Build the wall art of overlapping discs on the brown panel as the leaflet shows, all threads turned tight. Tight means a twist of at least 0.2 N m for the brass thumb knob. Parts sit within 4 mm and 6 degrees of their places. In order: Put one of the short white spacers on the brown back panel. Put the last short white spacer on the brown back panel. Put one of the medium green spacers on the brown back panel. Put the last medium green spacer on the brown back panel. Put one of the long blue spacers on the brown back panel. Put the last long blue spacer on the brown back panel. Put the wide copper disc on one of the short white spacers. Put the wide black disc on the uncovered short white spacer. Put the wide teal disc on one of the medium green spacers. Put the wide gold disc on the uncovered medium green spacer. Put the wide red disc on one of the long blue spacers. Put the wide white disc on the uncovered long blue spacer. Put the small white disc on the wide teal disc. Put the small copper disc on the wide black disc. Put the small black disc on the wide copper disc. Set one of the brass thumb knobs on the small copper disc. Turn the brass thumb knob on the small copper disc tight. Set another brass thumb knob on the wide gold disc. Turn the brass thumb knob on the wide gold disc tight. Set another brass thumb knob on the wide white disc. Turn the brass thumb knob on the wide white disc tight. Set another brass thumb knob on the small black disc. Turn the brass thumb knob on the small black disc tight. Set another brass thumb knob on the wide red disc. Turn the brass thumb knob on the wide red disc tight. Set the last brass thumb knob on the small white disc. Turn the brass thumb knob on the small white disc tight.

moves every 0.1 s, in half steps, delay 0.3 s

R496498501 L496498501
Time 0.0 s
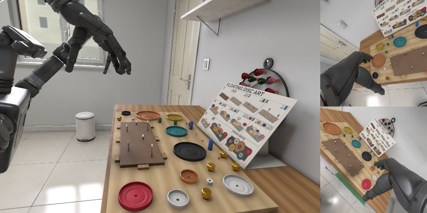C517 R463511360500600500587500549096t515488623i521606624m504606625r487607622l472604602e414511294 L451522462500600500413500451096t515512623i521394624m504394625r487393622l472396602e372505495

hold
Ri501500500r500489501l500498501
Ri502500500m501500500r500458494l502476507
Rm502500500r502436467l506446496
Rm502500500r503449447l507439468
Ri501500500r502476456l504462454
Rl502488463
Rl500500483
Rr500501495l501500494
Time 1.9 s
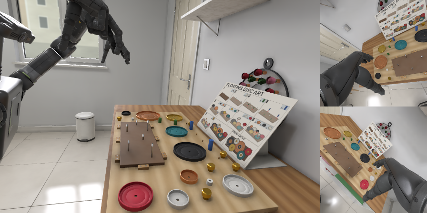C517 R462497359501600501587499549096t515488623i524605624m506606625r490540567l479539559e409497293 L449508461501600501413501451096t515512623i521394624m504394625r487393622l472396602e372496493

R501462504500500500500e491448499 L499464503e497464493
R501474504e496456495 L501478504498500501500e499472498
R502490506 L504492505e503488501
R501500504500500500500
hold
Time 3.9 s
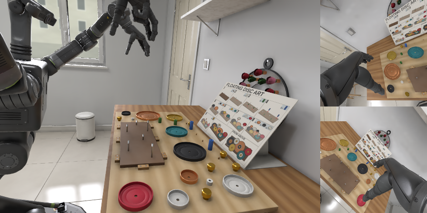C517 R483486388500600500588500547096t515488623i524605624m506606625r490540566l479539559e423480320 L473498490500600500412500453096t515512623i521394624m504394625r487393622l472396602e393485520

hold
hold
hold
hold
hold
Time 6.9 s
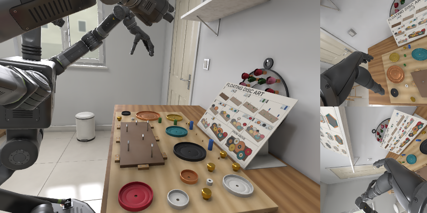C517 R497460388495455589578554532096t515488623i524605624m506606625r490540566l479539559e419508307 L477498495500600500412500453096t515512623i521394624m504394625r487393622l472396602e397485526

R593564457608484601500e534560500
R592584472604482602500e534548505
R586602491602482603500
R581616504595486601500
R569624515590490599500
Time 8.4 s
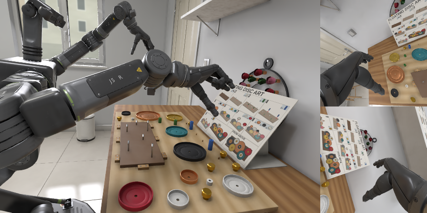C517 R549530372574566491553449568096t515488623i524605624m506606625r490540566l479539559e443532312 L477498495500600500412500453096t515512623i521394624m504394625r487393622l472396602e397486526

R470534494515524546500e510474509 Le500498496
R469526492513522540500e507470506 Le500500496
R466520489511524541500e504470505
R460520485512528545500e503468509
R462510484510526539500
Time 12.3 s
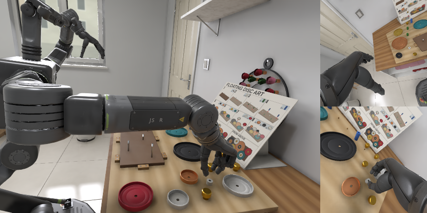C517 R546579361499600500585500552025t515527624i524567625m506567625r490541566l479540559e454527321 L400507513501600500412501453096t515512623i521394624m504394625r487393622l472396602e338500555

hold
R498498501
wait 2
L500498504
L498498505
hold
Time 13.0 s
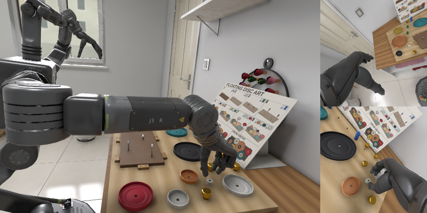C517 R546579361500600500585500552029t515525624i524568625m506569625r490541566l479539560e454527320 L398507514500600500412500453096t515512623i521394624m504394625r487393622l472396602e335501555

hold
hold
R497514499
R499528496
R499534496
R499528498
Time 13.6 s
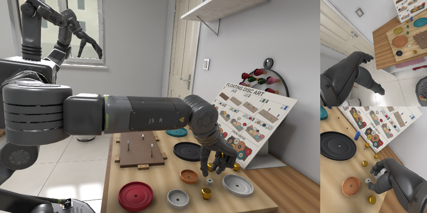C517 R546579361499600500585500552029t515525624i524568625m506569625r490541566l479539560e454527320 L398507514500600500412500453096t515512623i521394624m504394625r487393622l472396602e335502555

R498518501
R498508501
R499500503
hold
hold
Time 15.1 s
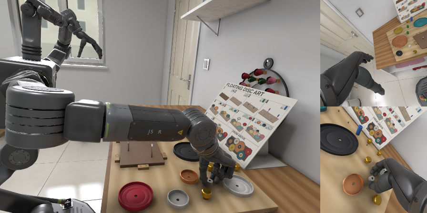C517 R546587360500600500585500552022t515528624i524565626m506565625r490541566l479539560e454529320 L398507514500600500412500453096t515512623i521394624m504394625r487393622l472396602e335502555

Rt500504500i500493500m500495500
Rt500499500i500498499m500495500
Rt500503499i499497498m500499499
Rt501509497i499495498m500498498r500500498l500500498
Rt502515496i499494498m500496497r500500497l501500497
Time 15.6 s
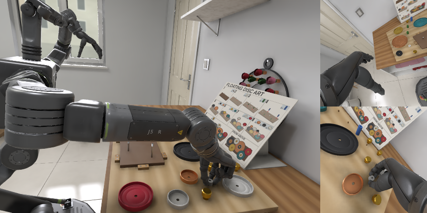C517 R546587360500600500585500552012t515531625i524559626m506559626r490541566l479539560e454529320 L398507514500600500412500453096t515512623i521394624m504394625r487393622l472396602e335502555

Ri499493498
Rm500494498r500500497l501501497
Rm500494497r500500497
Rl500500498
R499482503r500500497l500500498
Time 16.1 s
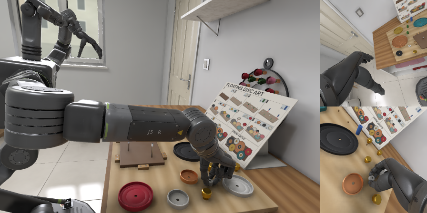C517 R546587360500600500585500552010t515533624i524557626m506558625r490540564l479539557e454529320 L398507514500600500412500453096t515512623i521394624m504394625r487393622l472396602e335502555

R497458503
R488432515r500501497l500501498
R469418533
R448426556r500501498l500501498
R432452570
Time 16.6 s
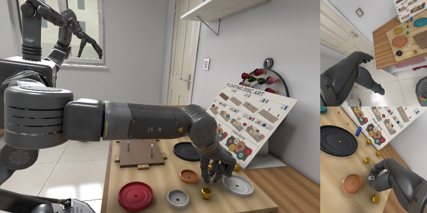C517 R546583360500600500585500552010t515533624i525557626m507558625r490540560l479540554e454528320 L398507514500600500412500453096t515512623i521394624m504394625r487393622l472396602e335502555

R423478580m499494498r500501498
R421490585
R419498586
R421498585
R421500585e505490507
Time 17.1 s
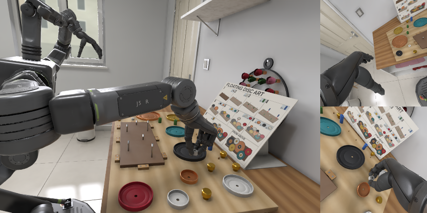C517 R533569373500600500585500552009t515533624i525557626m506558625r490541557l478541552e449529316 L398507514500600500412500453096t515512623i521394624m504394625r487393622l472396602e335502555

R421498585e510484511
R420498583e516480515
R421500585e525476523
R422502584e532470529
R424506582e537464537
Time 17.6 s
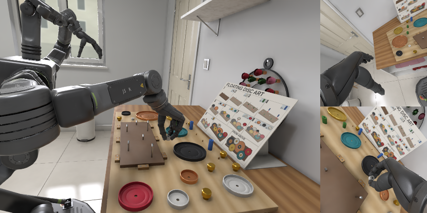C517 R512569395500600500585500552009t515533624i525557626m506558625r490542556l478541552e449528316 L398507514500600500412500453096t515512623i521394624m504394625r487393622l472396602e335501555

R435514567e535470536 L500498500
R458524543e525480527
R480526520
R494516507
R498506501
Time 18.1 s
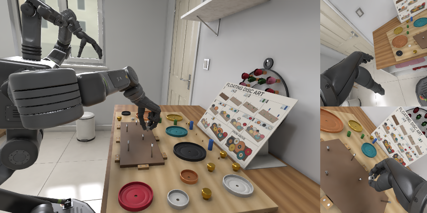C517 R493571415500600500585500552009t515533624i525557626m506558625r490542556l478541551e457521324 L398507515500600500412500453096t515512623i521394624m504394625r487393622l472396602e335501555

R500502500
hold
hold
hold
hold
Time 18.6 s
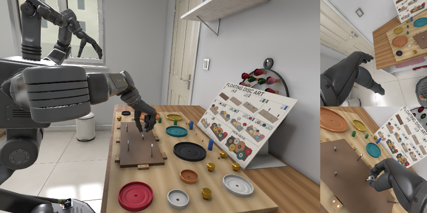C517 R490575418500600500585500552009t515533624i525557626m506558625r490542556l478541551e459520326 L398507514500600500412500453096t515512623i521394624m504394625r487393622l472396602e335501555

hold
R501500497
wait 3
R500502500
R498506501
R498506501
hold
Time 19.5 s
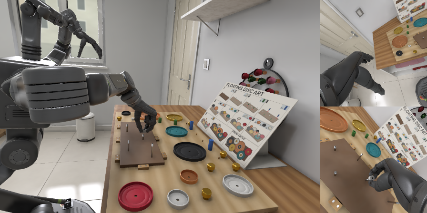C517 R491575418500600500585500552009t515533624i525557626m506558625r490542556l478541551e459520326 L398507514500600500412500453096t515512623i521394624m504394625r487393622l472396602e335501555

hold
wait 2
Rt503512496i498493498m500495498r499501499l500501499
R498500501
R498504501
R497508499
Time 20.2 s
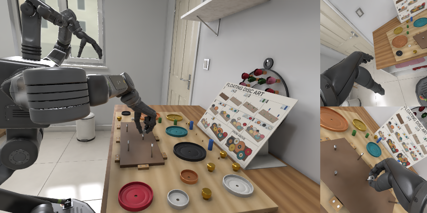C517 R490576418500600500585500552009t515533624i525557626m506558625r490542556l478541551e459520326 L398507514500600500412500453096t515512623i521394624m504394625r487393622l472396602e335501555

R499510498
R500510500
R500512500
R500512500
R500510500
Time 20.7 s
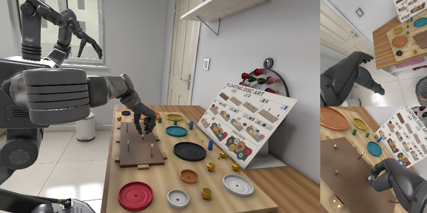C517 R490577418500600500585500552009t516534624i525557626m506558625r490543556l478542551e459521326 L398507514500600500412500453096t515512623i521394624m504394625r487393622l472396602e335501555

R500510500i498492497
R500512500t501508498i498494498m500497499
R500512500
R500510500
R500510500t501509497
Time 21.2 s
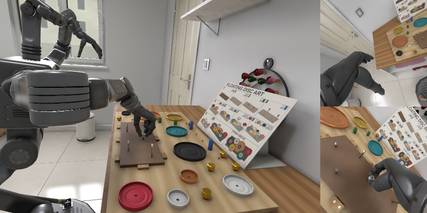C517 R490580418500600500585500552009t516534624i524557626m506557625r490543556l478542551e460522326 L398507514500600500412500453096t515512623i521394624m504394625r487393622l472396602e335501555

R500510500
R500506500
hold
Rt502510497i498493497
Rt502511497m500496498
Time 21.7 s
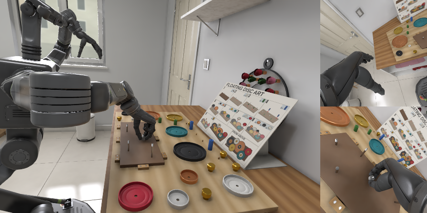C517 R490584418500600500585500552009t515533624i524557626m506558625r490543556l478542551e460523327 L398507514500600500412500453096t515512623i521394624m504394625r487393622l472396602e335501555

Rt502512497
Rt501506499i499496499m500498499
Rt500499500i500500501m500501500
Ri500501500
Rt500499499i500502500m500502500
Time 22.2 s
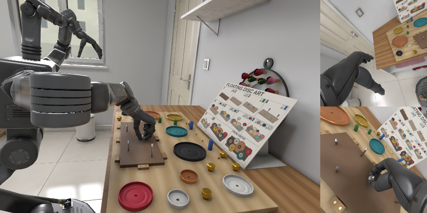C517 R490584418500600500585500552009t515533624i524557625m506557625r490543556l478542551e460523327 L398507514500600500412500453096t515512623i521394624m504394625r487393622l472396602e335501555

Rt500498500i500503500m500503500
Rt500497500i500504500m500504500
Rt500493500i500512500m500509500r500499502l500499501
Ri500513499m500507500r500498506l501498505
Rt500497500i500512499r500499504l501498504
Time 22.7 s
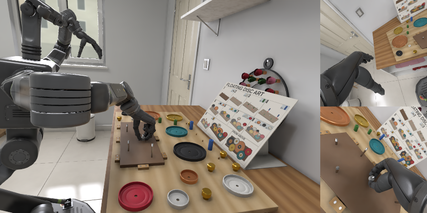C517 R490584418500600500585500552014t515530624i524558626m506561625r490543556l478542551e460523327 L398507514500600500412500453096t515512623i521394624m504394625r487393622l472396602e335501555

Rt500501500r500499507l501498506
R501496502i500499500m501500500
R501492502t501505500i500499501m501499500r500499505l501499504
R501474502500498500500t501509498i500496500m500496499r501500500l500501500
R499450503500496500500t501512497i500495499m500494498r500500497l501500497
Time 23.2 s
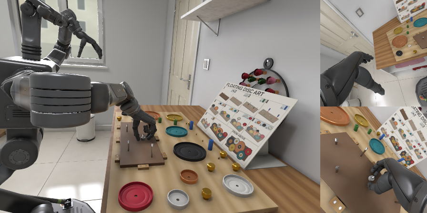C517 R490584418500600500585500552030t515525624i524573624m506568625r490541562l478539556e460523327 L398507514500600500412500453096t515512623i521394624m504394625r487393622l472396602e335501555

R494434517500488500500t500496500i500497500m500501500r500500501l500500501
R484428544500474500500t499492502l500500502e512458526
R478442566500462500500r500500502l500500502
R475464577500458500500m500502501r500500501l500500501
R474486578500458500500
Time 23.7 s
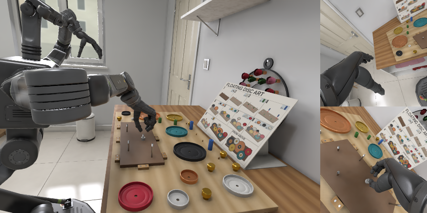C517 R489574420500600500582500557019t515532623i524568625m506565624r490540564l479539558e460521327 L398507514500600500412500453096t515512623i521394624m504394625r487393622l472396602e335501555

R474494574500460500500
R476498569500460500500
R476500569502460499500
R476500569503460501500e525484555
R476498569503460501500
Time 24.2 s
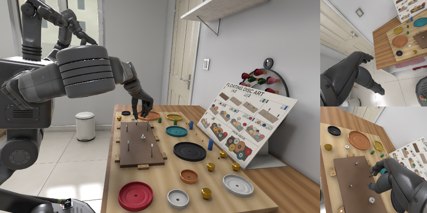C517 R483567439500600499556501583028t515525624i524568625m507568625r490540566l478539560e467511339 L398507515500600500412500453096t515512623i521394624m504394625r487393622l472396602e335502555

R475498571500460500500
R473500572500458500500
R473500576502460499500
R472500581502460499500e523506579
R471514583500464500500e521510590
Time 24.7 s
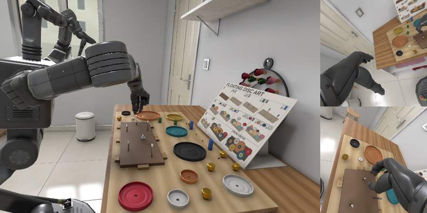C517 R477567457500600499523501597028t515525624i524568625m507568625r490540566l478539560e474508354 L398507515500600500412500453096t515512623i521394624m504394625r487393622l472396602e335502555

R470534586501470502500e520518593
R476548567503480501500
R485550535
R495540508
R499522498
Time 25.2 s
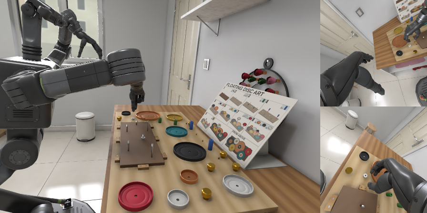C517 R470572479499600499492501600028t515525624i524568625m507568625r490540566l478539560e479511376 L398507515500600500412500453096t515512623i521394624m504394625r487393622l472396602e335502555

R501506497
hold
hold
hold
hold
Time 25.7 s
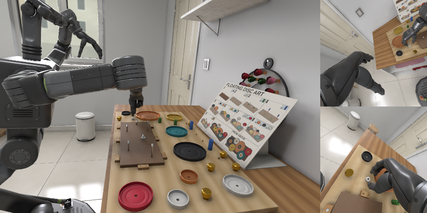C517 R469579482500600500490500600028t515525624i524568625m507568625r490540566l478539560e481515382 L398507515500600500412500453096t515512623i521394624m504394625r487393622l472396602e335501555

hold
hold
R499498496
R498498494
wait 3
R500512500i500501500m500501500
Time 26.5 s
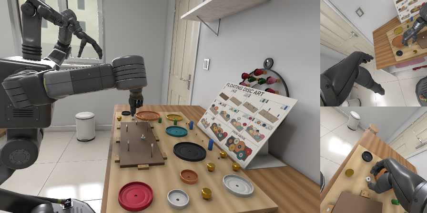C517 R468579481500600500490500600028t515525624i524568625m507568625r490540566l478539560e481515381 L398507515500600500412500453096t515512623i521394624m504394625r487393622l472396602e335501555

R500528500
R499534498
R499528498
R499516498e500502506
R499508498
hold
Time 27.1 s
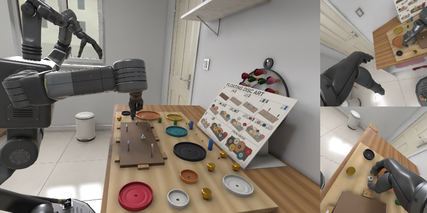C517 R469585481500600500490500600029t514525624i524569625m507569625r490540566l478539560e481517382 L398507515500600500412500453096t515512623i521394624m504394625r487393622l472396602e335502555

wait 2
R499498498t501506500i500496500m500495500
R498498501
Ri500496500m500495500
Rt500504500i500496500m500494500
Rt500504500i500496500m500495500
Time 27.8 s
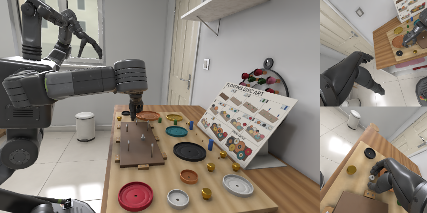C517 R469587481500600500490500600027t515526624i524568625m507568625r490540566l478539560e481518383 L398507515500600500412500453096t515512623i521394624m504394625r487393622l472396602e335502555

Rt500504500i500496500m500494500
Rt500505500i500495500m500494500
Rt500500499i500495500m500499499
Rt500502499i500499500m500498499
Rt500508498i499499499m499496498r500500499
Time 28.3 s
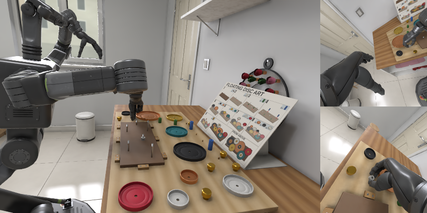C517 R469587482500600500490500600013t515533625i524562625m507560626r490540566l478539560e481518383 L398507515500600500412500453096t515512623i521394624m504394625r487393622l472396602e335502555

Rt501513497i499498499m499494498r500500497l501500497
Ri499497499
Rt500510497i499496499r500500497
Rt500509497i499495498r500500497l501501497
Rm500494497
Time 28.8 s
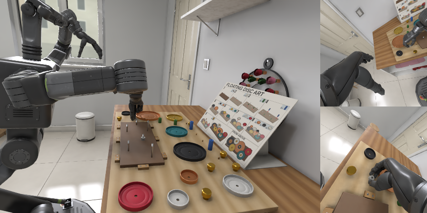C517 R469587482500600500490500600010t516534625i523560625m506558626r490540565l479539559e481518383 L398507515500600500412500453096t515512623i521394624m504394625r487393622l472396602e335502555

R499486498r500500497
R500464496r500500497l500500498
R503438486
R509420471500502500500t499509497i500496499m500495498r500501497l500500498
R517424449500504500500e489470442 Le502500499
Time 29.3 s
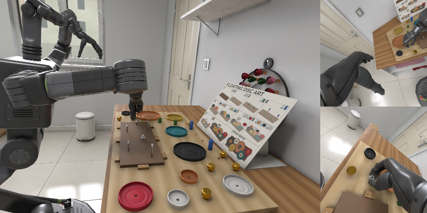C517 R469586482500600500490500600009t516535624i523560625m506558625r490540561l479540555e481517383 L398507515500600500412500453096t515512623i521394624m504394625r487393622l472396602e335502555

R525446424500504500500e486480422
R530476408t500511497m500494498r499501499l500501499
R533496405500502500500t500512496i499495498
R525512424498502501500t500513496m500493497r500502499
R517524453t500511497l500501499
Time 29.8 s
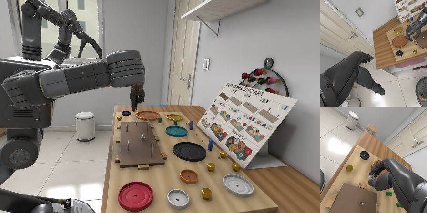C517 R472570473500600500492500600009t515535624i524560625m506558626r490541557l479540552e479511371 L398507515500600500412500453096t515512623i521394624m504394625r487393622l472396602e335502555

R506524481t500509497i499496499m500494497
R502518495
hold
hold
R499498498
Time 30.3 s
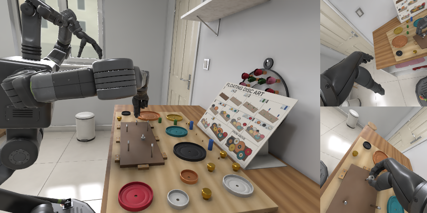C517 R477573457500600500493500600009t515535624i524559625m507558626r490543556l478541551e477516356 L398507514500600500412500453096t515512623i521394624m504394625r487393622l472396602e335502555

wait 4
R498500501
hold
hold
R500498500
hold
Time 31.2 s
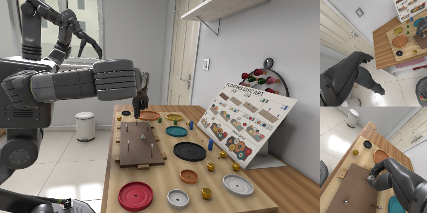C517 R477574457500600499494501600009t515534624i524559625m507558626r490543556l478542551e477517356 L398507515500600500412500453096t515512623i521394624m504394625r487393622l472396602e335501555

hold
R499502498499500498500
R500506500499500496500
hold
hold
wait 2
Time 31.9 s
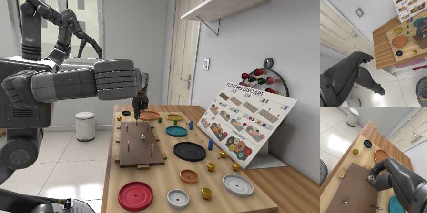C517 R478575457501600499494501600009t515534624i524559625m507558626r490543556l478542551e477517357 L398507515500600500412500453096t515512623i521394624m504394625r487393622l472396602e335501555

hold
R499500498
hold
R497504499
R497506499
R497510499e500496500
R499510498
R499510498
R499510498
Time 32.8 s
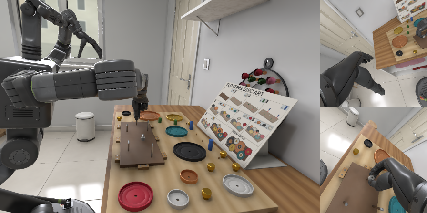C517 R477576457502600499494501600009t515534624i524559625m507558626r490543556l478542551e477517357 L398507515500600500412500453096t515512623i521394624m504394625r487393622l472396602e335501555

R499510498
R500510500
R500512500
R499512498
R499512498
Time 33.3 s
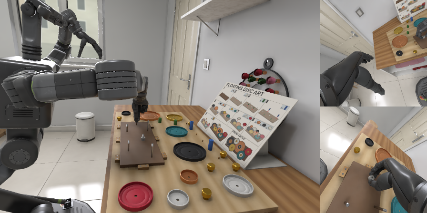C517 R477579457501600499493501600009t515534624i524559625m507558626r490543556l478542551e477517357 L398507515500600500412500453096t515512623i521394624m504394625r487393622l472396602e335502555

R497510499
R497510499
hold
R499502498
hold
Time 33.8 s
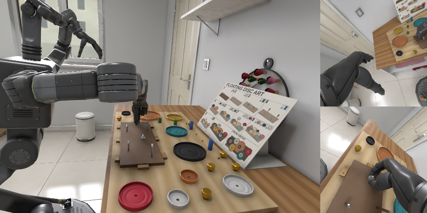C517 R477583457501600499494501600009t515534624i524559625m507558625r490543556l478542551e478519357 L398507515500600500412500453096t515512623i521394624m504394625r487393622l472396602e335502555

hold
Rt500508498i499497499m499496499
Rt500503500i500499500m500498500
Rt500499500i500501500m500501500
Rt500499500
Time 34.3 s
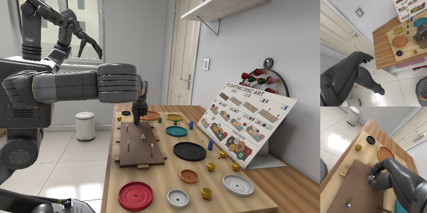C517 R477584457502600499493501600009t515534624i524559625m507558626r490543556l478542551e478519357 L398507515500600500412500453096t515512623i521394624m504394625r487393622l472396602e335501555

Rt500498500i500502500m500502500
Rt500498500i500503500m500503500
R500498500t500495500i500506500m500507500r500500501l500500501
Rt500493499i500507500m500509499r500500503l500499503
Ri500505500r500499503l501497504
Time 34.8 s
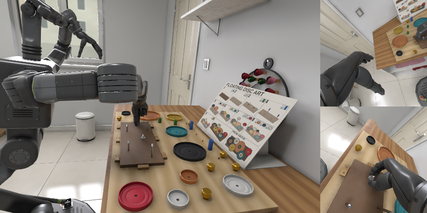C517 R477584457501600499494501600013t515532625i524561625m506560626r490543556l478542551e478519357 L398507515500600500412500453096t515512623i521394624m504394625r487393622l472396602e335502555

Rt500497500m500503500r500498507l500499504
Rr500499504l500499502
R499494498r499500504l500500502
R499488498r500500502
R500472500r500500502l501500502
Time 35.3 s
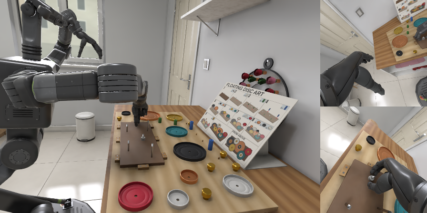C517 R477584457501600499494501600028t515525624i524568625m507569625r490542560l478539554e478519358 L398507515500600500412500453096t515512623i521394624m504394625r487393622l472396602e335502555

R503456503500502500500r500500502
R525450516502512499500r500500502l500500502
R547456534500524500500r500499501l500500502e505474530
R562470545501532502500e507474547
R565484548501534502500e507478548
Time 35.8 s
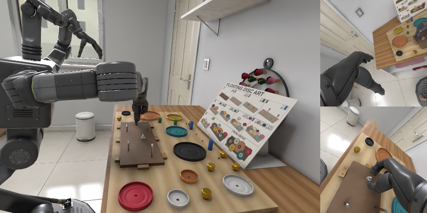C517 R478579457501600499494501600028t515525625i524568625m507569626r490541565l479539557e477518357 L398507515500600500412500453096t515512623i521394624m504394625r487393622l472396602e335502555

R566496546503534501500e507484553
R565496548502534499500e508490557
R567502548502532499500e507494559
R565506548502528499500
R551514534500518500500
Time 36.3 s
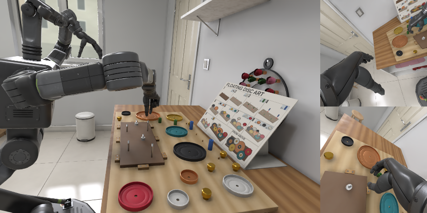C517 R492572468500600499520501598028t515525625i524568625m507569626r490540566l478539559e479512368 L398507515500600500412500453096t515512623i521394624m504394625r487393622l472396602e335502555

R532520522
R514518508
R503510501
hold
hold
